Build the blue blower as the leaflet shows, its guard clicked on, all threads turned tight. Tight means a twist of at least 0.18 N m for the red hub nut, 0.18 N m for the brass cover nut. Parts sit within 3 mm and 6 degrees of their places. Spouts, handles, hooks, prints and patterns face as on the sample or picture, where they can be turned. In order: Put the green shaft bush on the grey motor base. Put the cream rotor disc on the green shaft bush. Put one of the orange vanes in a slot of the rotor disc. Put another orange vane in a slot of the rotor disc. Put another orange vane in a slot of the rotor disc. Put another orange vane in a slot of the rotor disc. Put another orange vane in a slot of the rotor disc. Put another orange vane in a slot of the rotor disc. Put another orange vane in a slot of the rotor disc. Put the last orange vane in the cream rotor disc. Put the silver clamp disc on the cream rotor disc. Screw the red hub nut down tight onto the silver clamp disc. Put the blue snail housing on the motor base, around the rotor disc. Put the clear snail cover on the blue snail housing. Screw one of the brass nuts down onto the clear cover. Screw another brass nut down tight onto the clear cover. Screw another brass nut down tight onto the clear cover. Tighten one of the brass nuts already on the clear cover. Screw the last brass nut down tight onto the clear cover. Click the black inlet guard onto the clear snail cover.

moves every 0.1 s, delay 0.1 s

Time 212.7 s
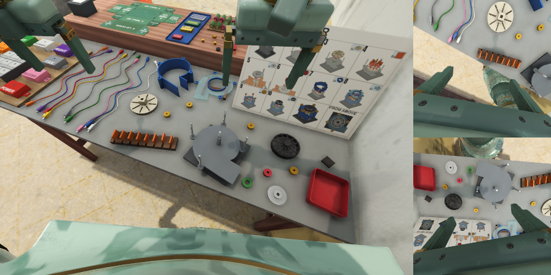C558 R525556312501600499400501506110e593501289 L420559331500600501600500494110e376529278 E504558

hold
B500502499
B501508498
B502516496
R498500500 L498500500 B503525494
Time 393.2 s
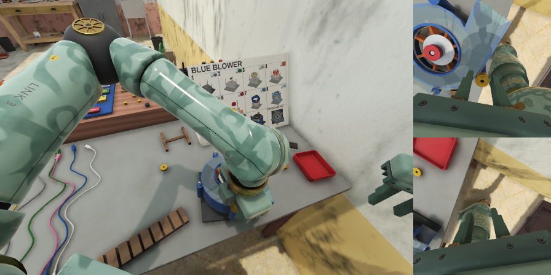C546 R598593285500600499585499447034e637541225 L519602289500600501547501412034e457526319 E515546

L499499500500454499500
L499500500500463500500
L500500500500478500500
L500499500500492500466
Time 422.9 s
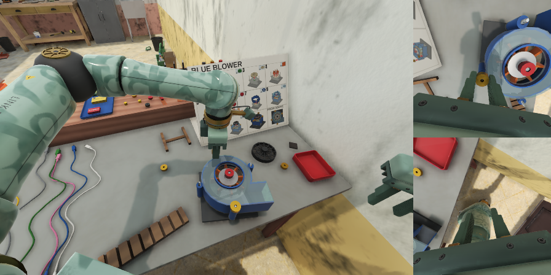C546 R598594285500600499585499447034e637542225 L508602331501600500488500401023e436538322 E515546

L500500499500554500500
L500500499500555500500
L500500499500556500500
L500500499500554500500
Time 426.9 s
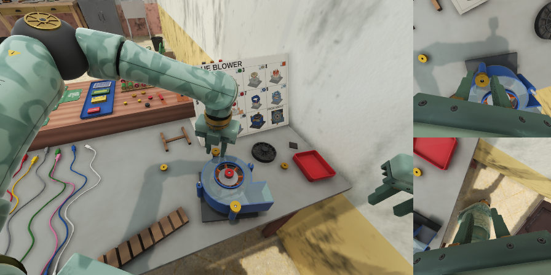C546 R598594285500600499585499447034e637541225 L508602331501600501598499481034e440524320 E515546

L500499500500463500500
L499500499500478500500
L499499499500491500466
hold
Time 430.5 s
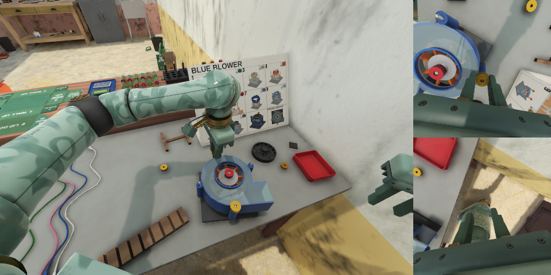C546 R598594285500600499585499447034e637541225 L507603331500600500462500592033e437559320 E515546

L500500499500470500500
L500500499500458500500
L499499499500450500500
L499499499500446500500
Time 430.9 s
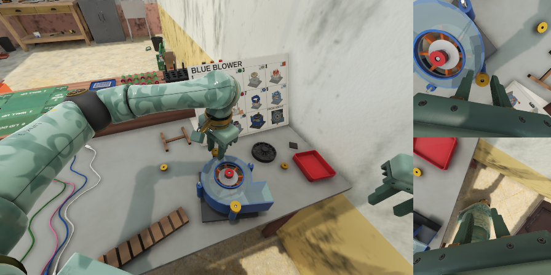C546 R598594285500600499585499447034e637541225 L507603331500600500427500569034e436555321 E515546

L500499499500445500500
L500499500500446500500
L500499500500446500500e500488501
L500500500500446500500
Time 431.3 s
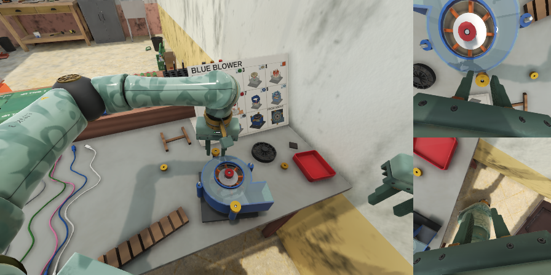C546 R598594285500600499585499447034e637541225 L507603331501600500400501494034e435548322 E515546

L500500499500445500500
L500499499500446500500
L500499499500446500500
L499499500500446500500
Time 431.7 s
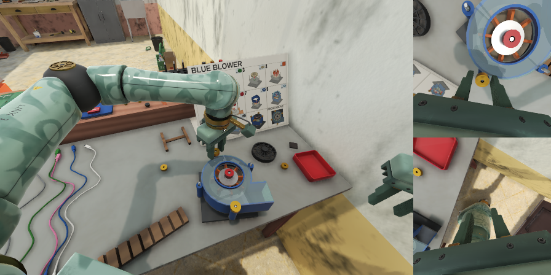C546 R598593285500600499585499447034e637541225 L508603331501600501437501422034e436542322 E515546

L499499500500446500500
L500499499500446500500
L500499499500446500500
L500500499500446500500
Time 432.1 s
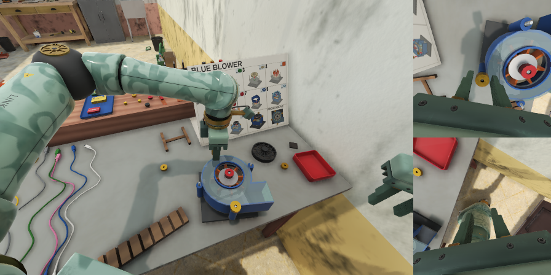C546 R598593285500600499585499447034e637541225 L508603331501600501514501401034e437535322 E515546

L500500500500446500500
L500499500500446500500
L500499500500446500500
L500499499500446499500
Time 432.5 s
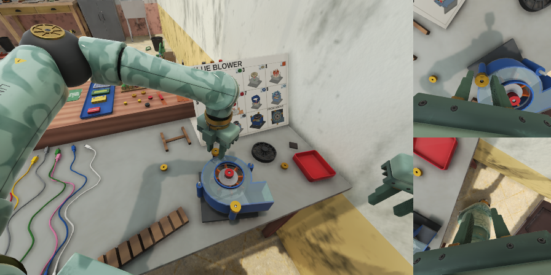C546 R598594285500600499585499447034e637541225 L508603331500600501582500443034e439527321 E515546

L499499499500448499500
L499499499500454500500
L500499500500464500500
L500499500500477500500
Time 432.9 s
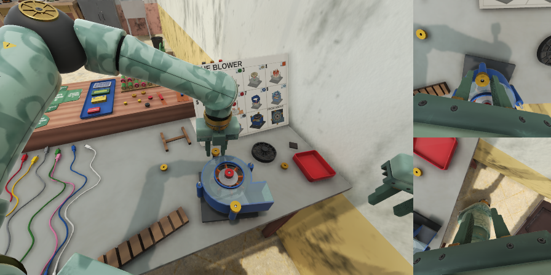C546 R598593285500600499585499447034e637541225 L508602331501600501599499516034e441521319 E515546

L500499500500491500466
L499500499
L500500499500504500500
L500500499500516500500
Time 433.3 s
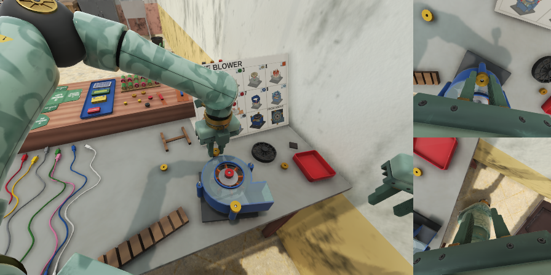C546 R598593285500600499585499447034e637541225 L508602331501600501593499537023e442519319 E515546

L500500499500529500500
L500500499500542500500
L500500499500551500500
L500500499500555500500
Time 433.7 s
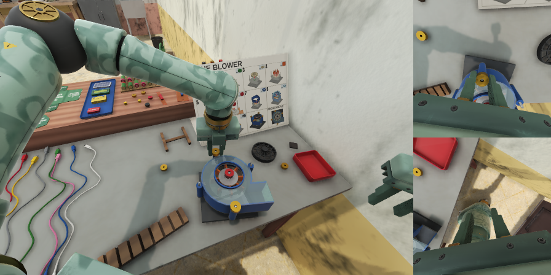C546 R598594285500600499585499447034e637541225 L508602331501600501600499498023e440522320 E515546

L500500499500555500500
L500500499500555500500
L500500499500555500500
L500500499500555500500
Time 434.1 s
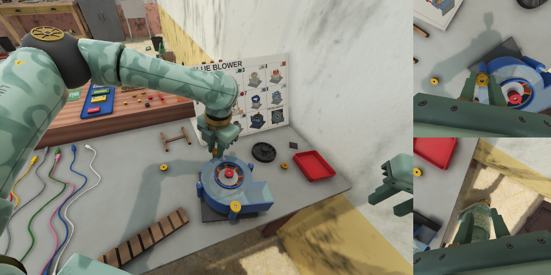C546 R598593285500600499585499447034e637541224 L508602331501600501566500424023e438530321 E515546

L500500499500555500500
L500500499500554500500
L500500499500555500500
L500500499500555500500
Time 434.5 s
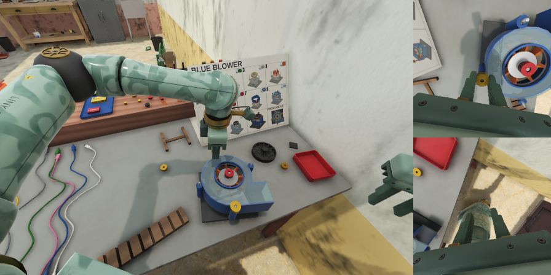C546 R598593285500600499585499447034e637541224 L508602331501600501488501401023e436538322 E515546

L500500499500555500500
L500500500500555500500
L500500500500554500500
L500500500500554500500
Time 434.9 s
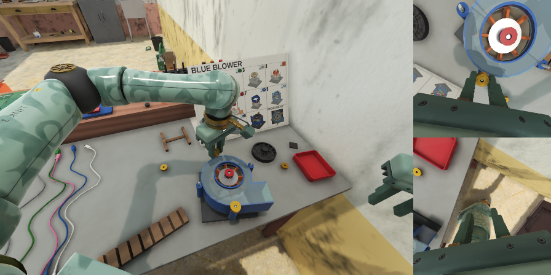C546 R598593285500600499585499447034e637541225 L507603331501600500418501442023e435545322 E515546

L500500500500555500500
L500500500500555500500
L500500500500554500500
L500500500500555500500
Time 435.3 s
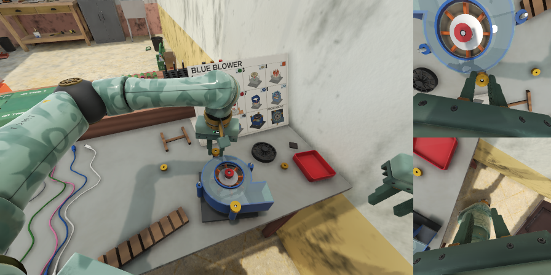C546 R598593285500600499585499447034e637541225 L507603331501600500402500521023e436551322 E515546

L500500500500554500500
L500500500500547500500
L500500500500537500500
L500500500500521500500
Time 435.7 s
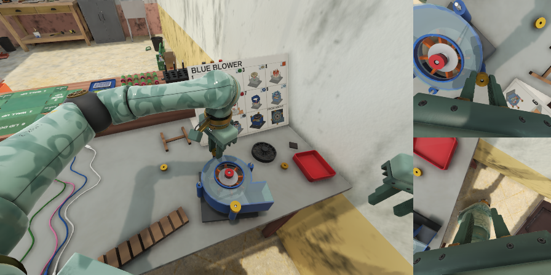C546 R598593285500600499585499447034e637541225 L507603331500600500446500584023e436557321 E515546

hold
hold
L500500500500499500511
L500500500500495500500
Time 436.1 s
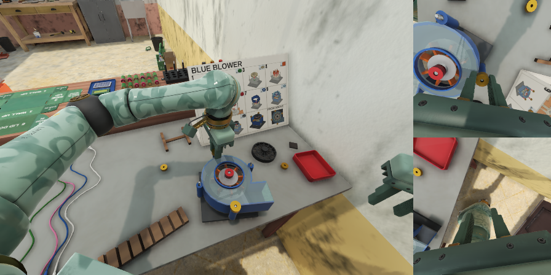C546 R598593285500600499585499447034e637541225 L507603331500600500462500593023e437559320 E515546

L500500499500483500500
L499500499500470500500
L499500499500458500500
L500499500500449500500
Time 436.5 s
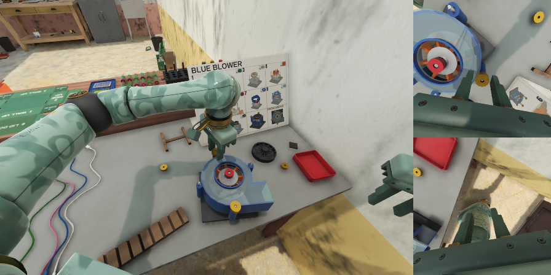C546 R598594285500600499585499447034e637541225 L507603331500600500441500580034e436557321 E515546

L500499500500446500500
L500499499500446500500
L500499499500446500500e499488501
L500500499500446500500
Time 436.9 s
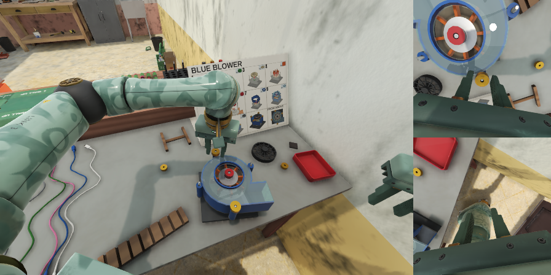C546 R598594285500600499585499447034e637541225 L507603331500600500401500514034e435549322 E515546

L500500500500445500500
L500499500500446500500
L500499499500446500500
L499499499500446500500
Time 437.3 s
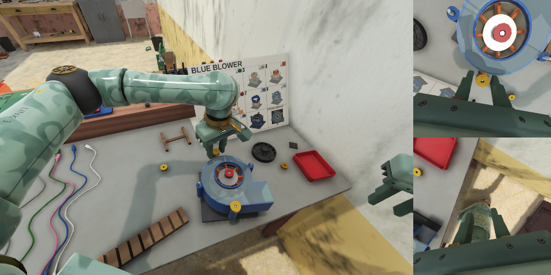C546 R598594285500600499585499447034e637541225 L508603331501600501423501437034e436544322 E515546

L499499500500446500500
L500499500500446500500
L500499500500446500500
L500499500500445500500
